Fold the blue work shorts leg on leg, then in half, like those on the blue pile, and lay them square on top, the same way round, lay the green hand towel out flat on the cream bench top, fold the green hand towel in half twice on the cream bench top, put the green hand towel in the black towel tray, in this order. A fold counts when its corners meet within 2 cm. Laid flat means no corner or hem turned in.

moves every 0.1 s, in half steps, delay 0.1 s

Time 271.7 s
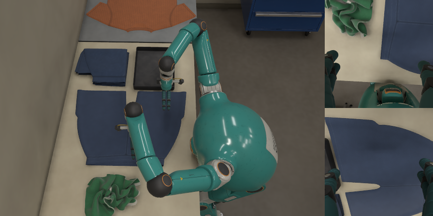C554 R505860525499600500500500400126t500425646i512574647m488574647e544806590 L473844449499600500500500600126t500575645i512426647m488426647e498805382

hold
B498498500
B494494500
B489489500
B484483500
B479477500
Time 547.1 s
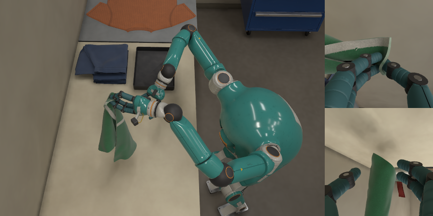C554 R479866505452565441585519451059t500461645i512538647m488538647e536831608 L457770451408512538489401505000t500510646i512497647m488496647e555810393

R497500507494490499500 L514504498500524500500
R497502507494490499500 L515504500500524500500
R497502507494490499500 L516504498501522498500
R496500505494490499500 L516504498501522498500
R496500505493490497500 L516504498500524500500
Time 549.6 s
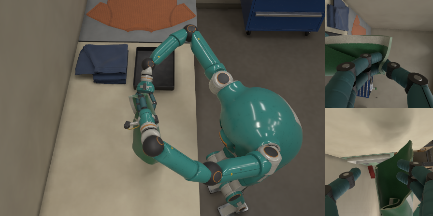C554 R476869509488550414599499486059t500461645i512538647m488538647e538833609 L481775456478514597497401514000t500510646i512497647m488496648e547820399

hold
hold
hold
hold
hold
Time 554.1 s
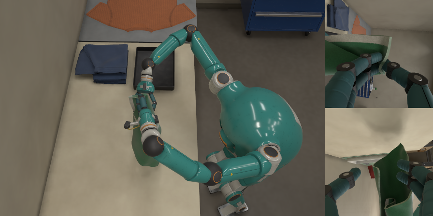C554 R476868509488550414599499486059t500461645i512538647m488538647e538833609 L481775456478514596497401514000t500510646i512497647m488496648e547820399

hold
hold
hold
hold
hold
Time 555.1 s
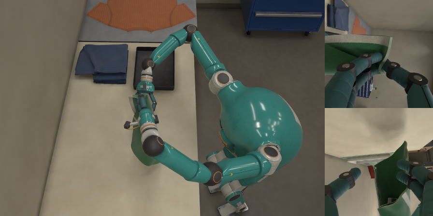C554 R476869509488550414599499486059t500461645i512538647m488538647e538833609 L481775456478514596497401514000t500510646i512497647m488496648e547820399

hold
hold
hold
hold
hold
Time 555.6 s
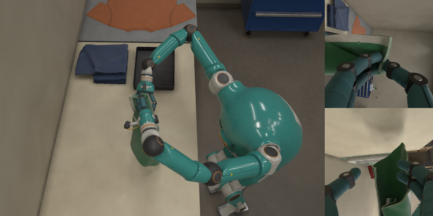C554 R476869509488550414599499486059t500461645i512538647m488538647e538833609 L481775456478514596497401514000t500510646i512497647m488496648e547820399

hold
hold
hold
hold
hold
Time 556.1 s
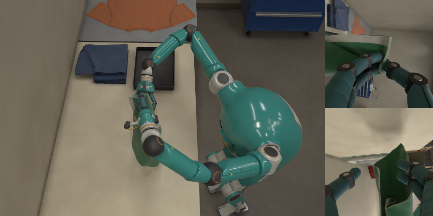C554 R476869509488550414599499486059t500461645i512538647m488538647e538833609 L481775456478514596497401514000t500510646i512497647m488496648e547820399

hold
hold
hold
hold
hold
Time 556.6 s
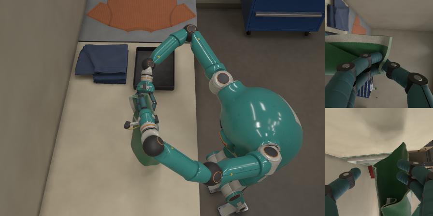C554 R476868509488550414599499486059t500461645i512538647m488538647e538833609 L481775456478514596497401514000t500510646i512497647m488496648e547820399

hold
hold
hold
R496498494497500501500t500503500i500497500m500497500
R494494489495498502500t500505500i500495500m500495500
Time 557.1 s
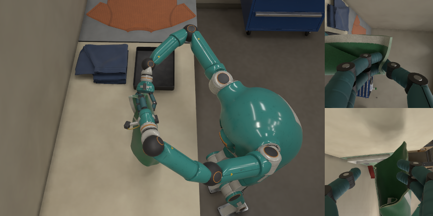C554 R476868509488550414599499486059t500461645i512538647m488538647e538833609 L481775456478514596497401514000t500510646i512497647m488496648e547820399

R490492482493498501500
R487490476491498500500t500505500i500495500m500495500
R484488468488496501500t500505500i500495500m500495500
R482486463488494503500t500503500i500498500m500498500
R483488459486494502500t500512497i500490498m500490498
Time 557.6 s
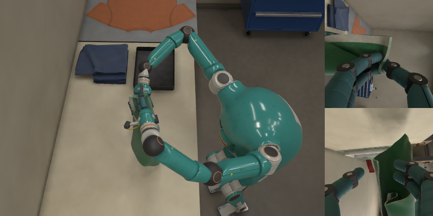C554 R472865502490542410599500489046t500468645i512531647m488531647e533833607 L481775456478514596497401514000t500510646i512497647m488496648e547820399

R486492458484496502500t500505499i500496499m500496499
R489494457486496502500t500512497i500490498m500490498e470500478
R491498456488496501500t500495502i500503501m500503501e469498475
R492500455493498501500
R494504455
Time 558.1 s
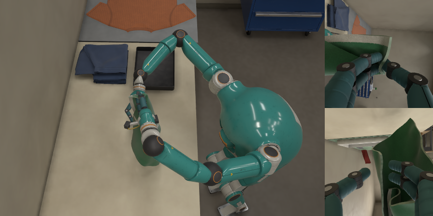C554 R469863490494530405600500493032t500475644i512525646m488525646e524834600 L481775456478514596497401514000t500510646i512497647m488496648e547820399

R494506455
R496508456t500499500
R498510462
R500510467
R500508476
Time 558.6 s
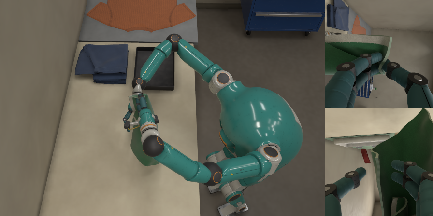C554 R468865478494530405600500493041t500470646i512529646m488529646e516835593 L481775456478514596497401514000t500510646i512497647m488496648e547820399

R498506484
R500504491
hold
hold
hold
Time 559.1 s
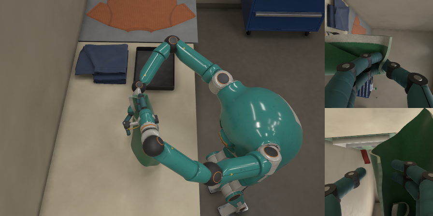C554 R468867475493530405600500493042t500470646i512529646m488529646e514835591 L481775456478514596497401514000t500510646i512497647m488496648e547820399

hold
hold
hold
hold
hold
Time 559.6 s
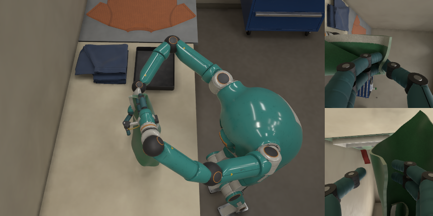C554 R468867475493530405600500493042t500470646i512529646m488529646e514835591 L481775456478514596497401514000t500510646i512497647m488496648e547820399

Rt500505500i500495500m500495500
hold
Rt500505500
Rt500505500i500495500m500495500
Rt500505500i500495500m500495500
Rt500505500
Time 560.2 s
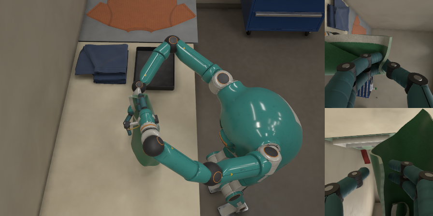C554 R467867475493530405600500493029t500476646i512523646m488523646e514835591 L481775456478514596497401514000t500510646i512497647m488496648e547820399

Rt500505500i500495500m500495500
Rt500505500i500495500m500495500
Rt500505500i500495500m500495500
Rt500505500i500495500m500495500
Rt500505500i500495500m500495500
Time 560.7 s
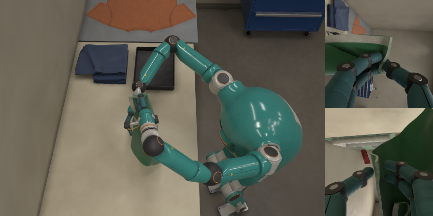C554 R467867475493530405600500493015t500483646i512516646m488516646e514835591 L481775456478514596497401514000t500510646i512497647m488496648e547820399

Rt500505500i500495500m500495500
Rt500505500i500495500m500495500
Rt500505500i500495500m500495500
Rt500505500i500495500m500495500
Rt500505500i500495500m500495500
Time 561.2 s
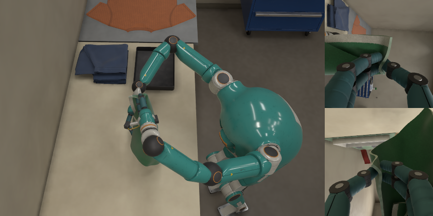C554 R467867475493530405600500493002t500490646i512509647m488509647e514835591 L481775456478514596497401514000t500510646i512497647m488496648e547820399

Rt500506500i500494500m500494500
Rt500505499i500493499m500494499
Rt500502499i500492499m500492499
Rt500507497i500495498m500495498
Rt500513495i500491496m500491496
